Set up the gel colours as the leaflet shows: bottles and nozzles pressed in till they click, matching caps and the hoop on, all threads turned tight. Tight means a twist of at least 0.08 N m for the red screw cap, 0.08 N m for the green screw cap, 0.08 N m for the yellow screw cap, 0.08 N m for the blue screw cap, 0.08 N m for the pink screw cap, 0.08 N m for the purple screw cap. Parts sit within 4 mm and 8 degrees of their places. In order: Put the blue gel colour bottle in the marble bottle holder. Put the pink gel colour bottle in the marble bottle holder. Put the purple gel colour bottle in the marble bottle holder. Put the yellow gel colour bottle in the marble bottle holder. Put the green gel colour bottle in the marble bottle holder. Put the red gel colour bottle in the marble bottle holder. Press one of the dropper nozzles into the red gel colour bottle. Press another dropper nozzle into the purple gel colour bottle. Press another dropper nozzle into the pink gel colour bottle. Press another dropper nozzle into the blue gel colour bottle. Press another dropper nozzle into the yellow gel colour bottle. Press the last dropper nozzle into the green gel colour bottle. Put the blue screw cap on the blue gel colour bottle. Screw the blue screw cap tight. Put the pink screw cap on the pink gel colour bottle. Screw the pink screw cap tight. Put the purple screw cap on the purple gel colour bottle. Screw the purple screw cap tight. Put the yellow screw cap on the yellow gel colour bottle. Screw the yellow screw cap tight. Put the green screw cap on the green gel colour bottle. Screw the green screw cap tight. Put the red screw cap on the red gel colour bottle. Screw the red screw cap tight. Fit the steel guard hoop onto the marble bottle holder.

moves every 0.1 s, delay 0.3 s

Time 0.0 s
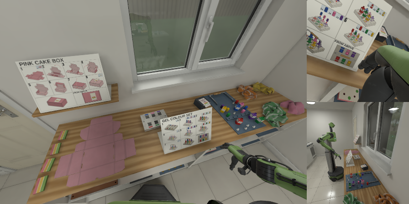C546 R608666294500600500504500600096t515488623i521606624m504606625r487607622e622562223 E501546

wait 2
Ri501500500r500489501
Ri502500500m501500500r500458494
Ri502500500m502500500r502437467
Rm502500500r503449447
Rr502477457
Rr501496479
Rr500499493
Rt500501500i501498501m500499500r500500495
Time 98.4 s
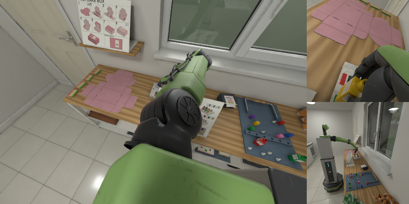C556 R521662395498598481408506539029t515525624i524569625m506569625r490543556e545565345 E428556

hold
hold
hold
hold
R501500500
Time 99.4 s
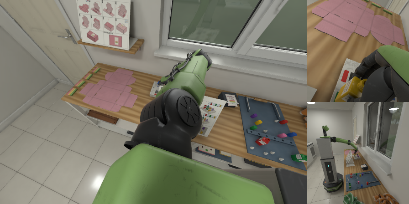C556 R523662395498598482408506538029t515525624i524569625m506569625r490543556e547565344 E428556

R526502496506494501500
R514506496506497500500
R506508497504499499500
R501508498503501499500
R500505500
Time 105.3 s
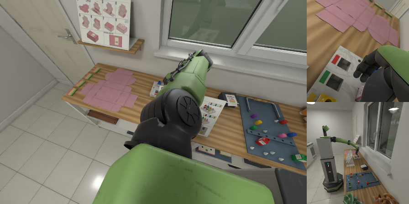C556 R533658403506600494406507532052t515513624i524580626m507581626r490540566e546564345 E428556

R499500500
B496500499
B490500499
B483500500
B477500501
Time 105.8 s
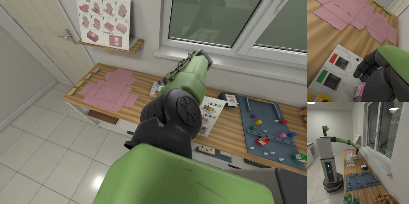C556 R533658403506600494406508533052t515513624i524580626m507581625r490540566e547564345 E428556

B471500501
B466500501
B461500500
B456500500
B451500500
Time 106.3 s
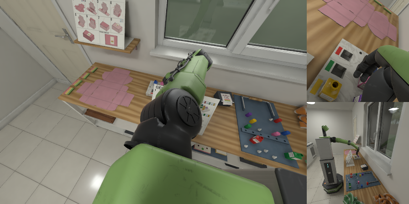C556 R533658403506600494406508533052t515513624i524580626m507581625r490540566e546564345 E428556

B446500501
B441500501
B437500501
B434500501
B431500501
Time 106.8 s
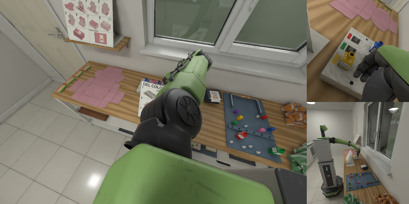C556 R533658403506600494406508533052t515513624i524580626m507581625r490540566e547564345 E428556

B429500501
B427500501
B424500501
B423500501
B422500501
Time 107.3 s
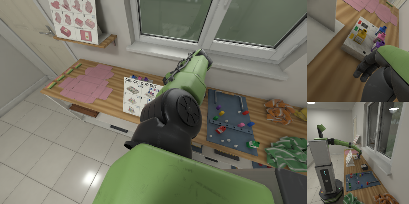C556 R533658403506600494406508533052t515513624i524580626m507581625r490540566e546564345 E428556

B422500501
B422500501
B423500501
B424500501
B425500501
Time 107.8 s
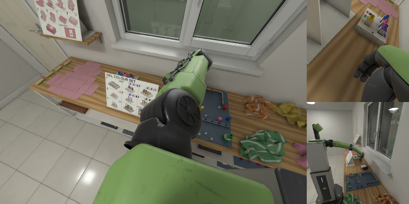C556 R533658403506600494406508533052t515513624i524580626m507581625r490540566e546564345 E428556

B427500500
B430500500
B433500501
B436500501
B440500501
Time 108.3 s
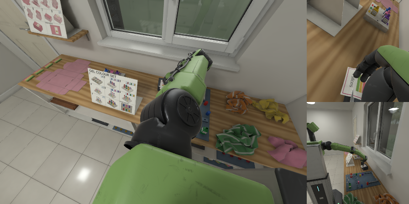C556 R533658403506600494406507533052t515513624i524580626m507580625r490540566e546564345 E428556

B444500501
B448500501
B453500500
B458500500
B463500500
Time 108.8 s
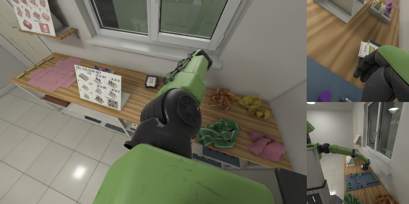C556 R533658403506600494406507533052t515513624i524580626m507581625r490540566e546564345 E428556

B469500500
B474500500
B480500500
B486500501
B493500500
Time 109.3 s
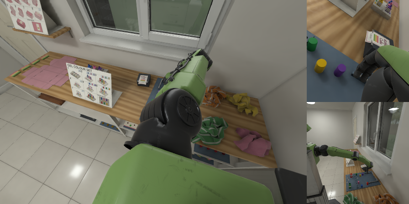C556 R533658403506600494406507533052t515513624i524580626m507580625r490540566e546564345 E428556

hold
hold
R501507503502504497500
R504514505504508495500
R505519506506512493500
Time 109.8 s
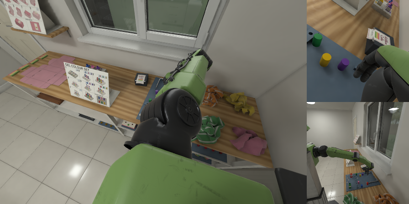C556 R533658403506600494406508533052t515513624i524580626m507581625r490540566e546564345 E428556

R504522506508514491500
R501522504509515491500
R499520501509514492500
R496518497509514493500
R493516494509513493500
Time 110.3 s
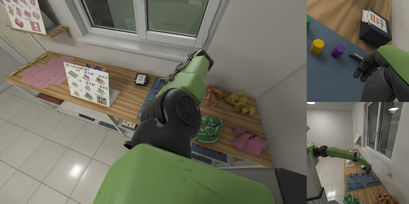C556 R535667406519598503416514553052t515513624i524580626m507581625r490540566e547564344 E428556

R490513491509513494500
R488510488509512495500
R486507484509512495500
R485504480508511496500
R484500477508511497500
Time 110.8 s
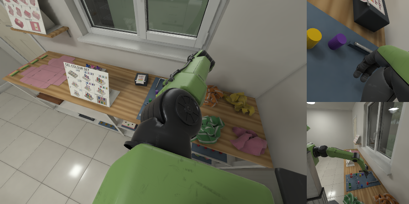C556 R532675403531594511433513573052t515513624i524580626m507581625r490540566e548565343 E428556

R484498474508511497500
R484495470508511498500
R485492467507511499500
R487488464507512499500
R488485462507512499500
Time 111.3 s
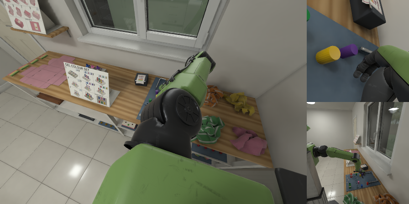C556 R524675391539590518450505586052t515513624i524580626m507581625r490540566e549566342 E428556

R490483460507512499500
R493481457506513499500
R498480454505515500500
R502478452504516500500
R509479449503519500500
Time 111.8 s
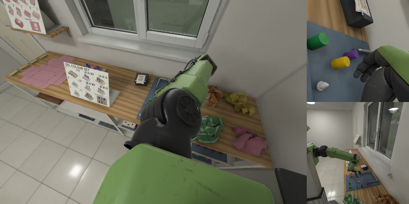C556 R517667371545587519470495595052t515513624i524580626m507581625r490540566e552569340 E428556

R515481446502521500500
R522488446501523500500
R526496449499523499500
R525503457498520498500
R521506467498516498500
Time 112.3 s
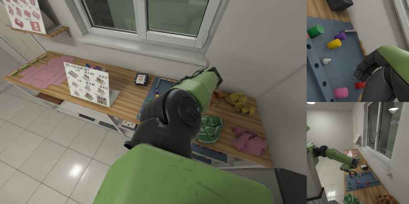C556 R522657344548587508503489599052t515513624i524580626m507581625r490540566e561578328 E428556

R515507477498511498500
R510506484498508499500
R505504492
R502502497
hold
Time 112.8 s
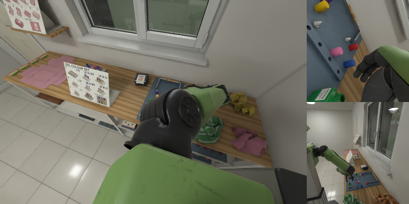C556 R532659328550586492529492595052t515513624i524580626m507581625r490540566e567587314 E428556

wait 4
R501500500
hold
hold
hold
R500513500498504498500
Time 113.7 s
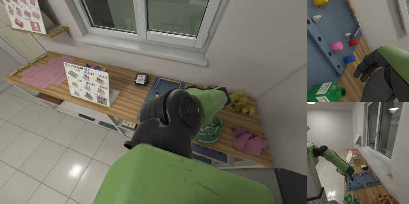C556 R533659327550586491530492595052t515513624i524580626m507581625r490540566e567587314 E428556

R500527500496506496500
R500531500496506498500
R500527501496504500500t500504500i500496500m500496500
R501521500t501506500i500497500m500498500
R500514500498501501500t501518498i499491499m500492499r500500498
R500506500t500504500i500497500m500498500r500499500
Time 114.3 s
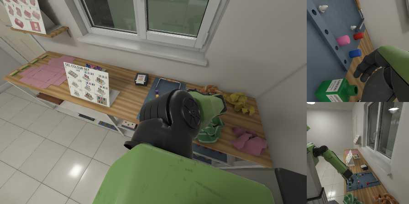C556 R533669327552584484536495593052t515513624i524580626m507580625r490540566e565596307 E428556

R500502500t500497501i500501500r500500501
R500500500r500500501
Rt500502500i500495500m500496500
Rt500505500i500495500
Rt500506500i500495500m500496500
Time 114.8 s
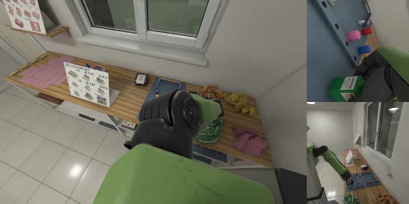C556 R533674327551584481538498593040t515520624i524575625m507576625r490540566e564598306 E428556

Rt500504500i500495500m500496500
Rt500504500m500496501
Rt500501500i500499500m500500501
Rt501517496i499493498m499494498r500500499
Rt503531489i498486495m499488494r500500497
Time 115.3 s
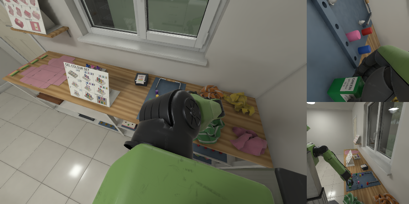C556 R533674327551584481538498593032t515524625i524570626m507571625r490540566e564598306 E428556

Rt503531488i498485495m499486494
Rt503528490i499485496m500487495r500500497
Rt502526492m500487496r500500497
Rt502525492
Rt502524492i498487496m499488496r500500497
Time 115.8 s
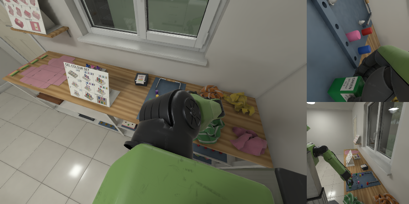C556 R533674327551584481538498593028t516527624i523570625m506570625r490540563e564598306 E428556

R500498500t501519495i498490498m499491497r500501497
R500491499501499500500t501517495i499491498m500492497
R501483497502499499500t501516496m500493498r500501498
R507477488501499499500r500501498
R514476477
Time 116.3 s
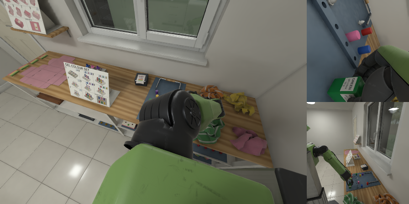C556 R533673327551584482537498593029t515526624i524569625m506570625r490541558e564597306 E428556

R518480473498500500500
R517486476497501500500r500501499
R510493485
R503498494
hold
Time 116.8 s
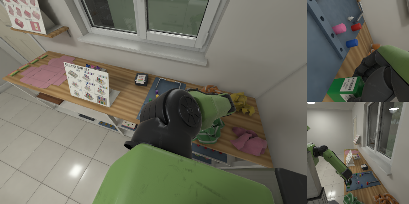C556 R539662317551584481536498593029t515525624i524569625m506570625r490542556e571588306 E428556

hold
hold
R500495499e500496500
R500487500e500488500
R500479500e500480500
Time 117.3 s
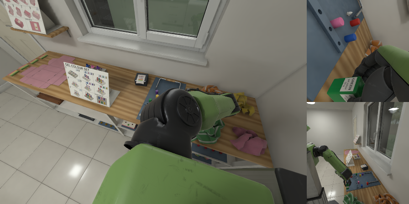C556 R540662316551583480537499593029t515525624i524569625m506570625r490543556e572588305 E428556

R500474500e500476501
R500471500e500474502
R500472500e500475502
R500475501e500477501
R500479501e499478499
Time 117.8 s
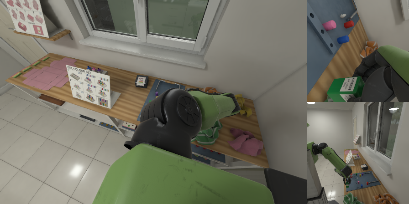C556 R540661315552583481537499593029t515525624i524569625m506570625r490543556e572587305 E428556

R500485501e499482498
R500492500
hold
hold
hold
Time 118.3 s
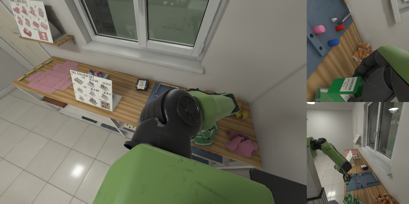C556 R540662316551583480537499593029t515525624i524569625m506570625r490543556e572588305 E428556

hold
hold
B503500501
B507500500
R499500500 B512500500
B517500500
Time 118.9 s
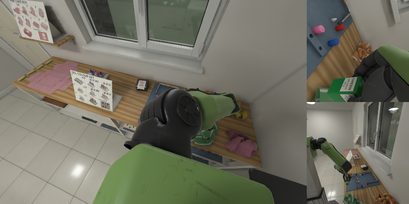C556 R540662316552583480537499593029t515525624i524569625m506570625r490543556e572587305 E428556

Rt502517496i498491498m500492497 B521500500
B525500500
B529500499
B533500499
B537500499
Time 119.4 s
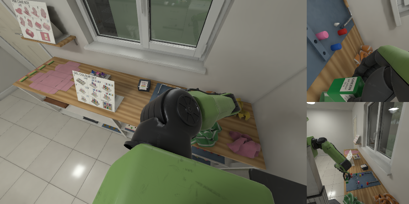C556 R540662316551583480537499593029t515525624i524569625m507570625r490543556e571587305 E428556

B540500500
B544500500
B547500500
B551500499
B554500499
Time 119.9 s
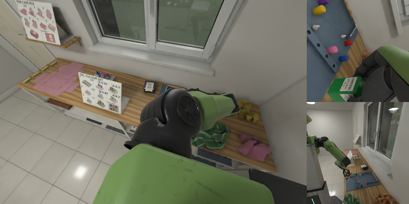C556 R540662316551583480537499593029t516525625i523569625m507569625r490543556e569588306 E428556

B557500499
B560500499
B563500499
B566500499
B568500499
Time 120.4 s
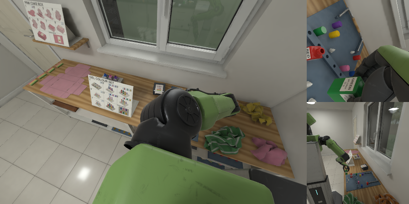C556 R540662316551583480537499593029t516525625i523569625m507569625r490543556e569588306 E428556

B570500499
B572500499
B574500499
B575500499
B576500499
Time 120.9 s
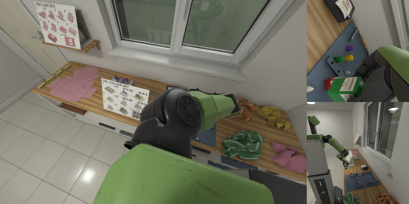C556 R540662316551583480537499593029t516525625i523569625m507569625r490543556e568588306 E428556

B578500499
B579500499
B580500499
B579500499
B579500499
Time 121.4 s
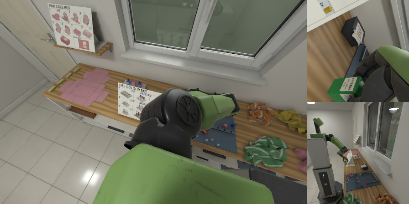C556 R540662316551583480537499593029t516525625i523569625m507569625r490543556e568588306 E428556

B580500499
B580500499
B579500499
B579500499
B578500499
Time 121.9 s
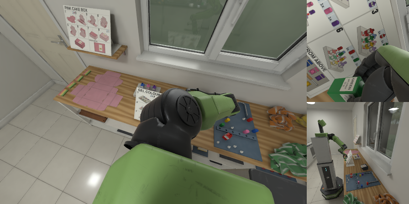C556 R540662316551583480537499593029t516525625i523569625m507569625r490543556e568588306 E428556

B576500499
Rt500517495 B575500499
B573500499
B572500499
Rt501518495i499490498m499492497 B569500499
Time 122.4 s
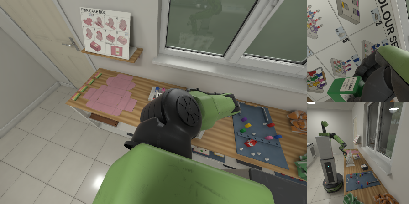C556 R540662316552583480537499593029t516525625i523569625m507569625r490543556e569588306 E428556

Rt502520495m499491497 B567500500
Rt502521494i499489497 B564500500
Rt502520494 B562500499
Ri499490498 B559500499
Rt501519495 B557500499
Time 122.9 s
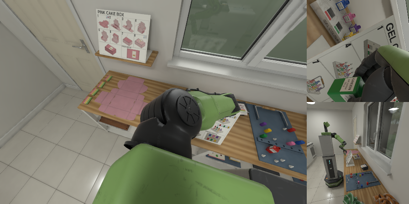C556 R540662316552583480537499593029t515526624i523569626m506569625r490543556e569588306 E428556

B553500499
B550500499
B547500500
Rt501517495i499491497m500492497 B543500500
Rt501517496i499491498 B540500500
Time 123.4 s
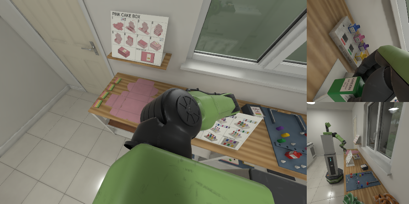C556 R540662315552583480537499593029t515526624i523569626m506569625r490543556e570588305 E428556

Rt501516496 B536500499
Rt501518495i499491498 B531500499
Rt501519495 B527500500
B524500500
Rt501518495 B520500500
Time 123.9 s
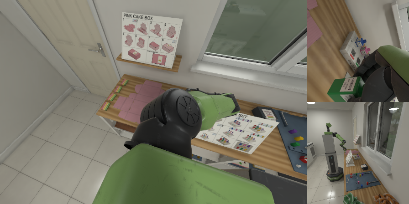C556 R541662315552583480537499593029t515525624i523569626m506569625r490543556e571588305 E428556

B515500500
B510500500
B506500500
hold
hold
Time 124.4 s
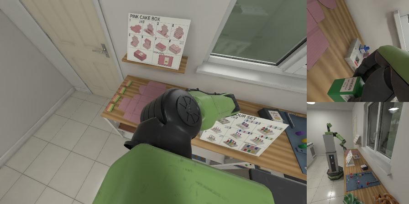C556 R541662315552583480537499593029t515525624i523569626m506569625r490543556e572588305 E428556

R502501501
R510506507501500498500
R521512515502500496500
R533518523503499494500
R541520528503499494500
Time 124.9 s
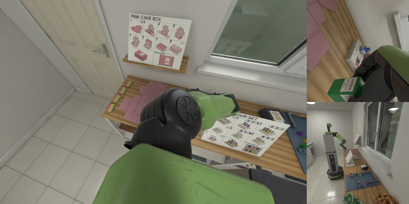C556 R541662316552583481537499593029t515525624i523569626m506569625r490543556e572587305 E428556

R545520532504499494500
R547517534504498494500
R547515534503498494500
R548513535503498495500
R549511535503498497500
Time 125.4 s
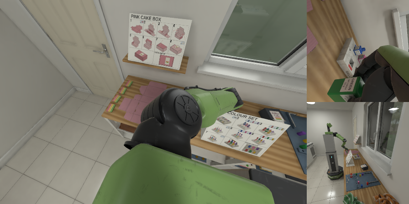C556 R561672329561578486535490593029t515525624i523569626m506569625r490543556e573581310 E428556

R549508536502498498500
R549506535t502518496
R550505534501498500500
R551502533500498502500
R550501530499498503500
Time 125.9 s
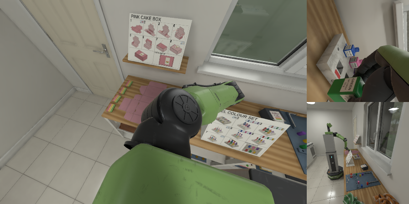C556 R587679347566574490531484594029t515525624i523569626m506569625r490543556e572578313 E428556

R545500525499498506500t502516496i499492498m500493498
R538500519498498508500t502515496
R526501513497498509500t502514496i499493498m499494498
R514505506497498510500
R505507503497498509500
